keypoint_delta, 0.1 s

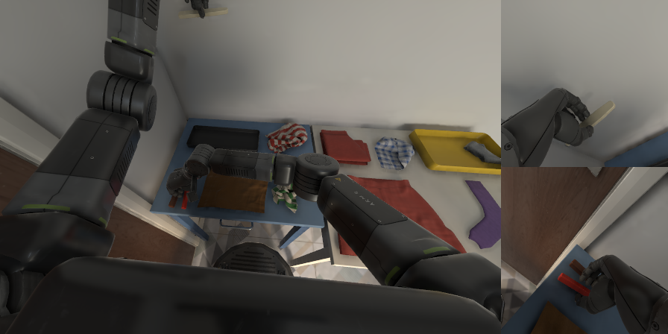R -246 581 258, -2 100 0, -100 -2 -2, 25, tips 15 27 125, 21 67 125, 4 67 125, -12 67 121, -28 69 110. L -132 146 621, 2 97 26, -8 26 -96, 16, tips 15 -30 124, 20 -61 125, 5 -60 125, -12 -55 121, -28 -58 109. Base. Head 5 55. Camera 1377, 0 84 54, 100 0 0

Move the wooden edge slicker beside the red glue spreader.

R499499501508501500493500500t500496500i500504500m501505500r500504500l500504500 L500500500501496515498504486t499486496i500508497m500505498r500501500l500500500 B500500500
